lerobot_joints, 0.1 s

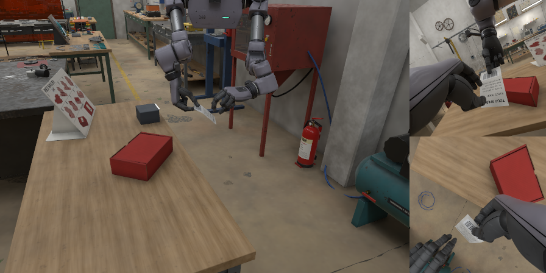R joints 42 -13 63 11 -98 83, 626 -51 1039, -13 83 -54, 31 -49 -82, 0, tips 15 39 124, 21 53 125, 5 48 125, -12 42 58, -28 39 52. L joints 31 -2 71 66 -71 -58, 625 40 1030, 12 -60 -79, -48 66 -58, 24, tips 15 -27 124, 22 -66 125, 5 -67 125, -11 -40 66, -27 -38 60. Torso joints 598. Base. Camera 1688 51 1447, -89 -5 -45, -7 100 1
{"right_j1.pos": 42.4, "right_j2.pos": -13.0, "right_j3.pos": 63.0, "right_j4.pos": 11.3, "right_j5.pos": -97.8, "right_j6.pos": 82.7, "right_grip.pos": 0, "right_thumb_x.pos": 14.8, "right_thumb_y.pos": 39.2, "right_thumb_z.pos": 123.9, "right_index_x.pos": 21.0, "right_index_y.pos": 53.3, "right_index_z.pos": 124.9, "right_middle_x.pos": 5.0, "right_middle_y.pos": 48.5, "right_middle_z.pos": 124.5, "right_ring_x.pos": -11.7, "right_ring_y.pos": 42.4, "right_ring_z.pos": 57.5, "right_little_x.pos": -27.5, "right_little_y.pos": 39.3, "right_little_z.pos": 51.7, "left_j1.pos": 31.1, "left_j2.pos": -1.7, "left_j3.pos": 71.2, "left_j4.pos": 66.0, "left_j5.pos": -71.3, "left_j6.pos": -57.6, "left_grip.pos": 25, "left_thumb_x.pos": 15.2, "left_thumb_y.pos": -27.4, "left_thumb_z.pos": 124.1, "left_index_x.pos": 22.2, "left_index_y.pos": -66.5, "left_index_z.pos": 125.1, "left_middle_x.pos": 5.0, "left_middle_y.pos": -66.8, "left_middle_z.pos": 125.4, "left_ring_x.pos": -11.3, "left_ring_y.pos": -40.0, "left_ring_z.pos": 66.5, "left_little_x.pos": -27.0, "left_little_y.pos": -37.5, "left_little_z.pos": 59.9, "t1.pos": 597.8, "forward.pos": 0.0, "left.pos": 0.0, "turn_left.pos": 0.0}

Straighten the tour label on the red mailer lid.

{"right_j1.pos": 42.3, "right_j2.pos": -13.1, "right_j3.pos": 63.2, "right_j4.pos": 11.1, "right_j5.pos": -98.0, "right_j6.pos": 82.6, "right_grip.pos": 0, "right_thumb_x.pos": 15.9, "right_thumb_y.pos": 46.7, "right_thumb_z.pos": 122.3, "right_index_x.pos": 21.0, "right_index_y.pos": 50.1, "right_index_z.pos": 124.1, "right_middle_x.pos": 5.0, "right_middle_y.pos": 45.0, "right_middle_z.pos": 123.2, "right_ring_x.pos": -11.5, "right_ring_y.pos": 41.6, "right_ring_z.pos": 58.2, "right_little_x.pos": -27.5, "right_little_y.pos": 39.3, "right_little_z.pos": 51.6, "left_j1.pos": 30.8, "left_j2.pos": -1.7, "left_j3.pos": 71.6, "left_j4.pos": 66.0, "left_j5.pos": -71.2, "left_j6.pos": -57.6, "left_grip.pos": 25, "left_thumb_x.pos": 15.2, "left_thumb_y.pos": -26.7, "left_thumb_z.pos": 124.5, "left_index_x.pos": 22.4, "left_index_y.pos": -67.1, "left_index_z.pos": 125.5, "left_middle_x.pos": 5.0, "left_middle_y.pos": -66.7, "left_middle_z.pos": 125.4, "left_ring_x.pos": -11.3, "left_ring_y.pos": -40.1, "left_ring_z.pos": 67.1, "left_little_x.pos": -27.0, "left_little_y.pos": -37.5, "left_little_z.pos": 60.5, "t1.pos": 597.7, "forward.pos": 29.2, "left.pos": -13.5, "turn_left.pos": -6.5}
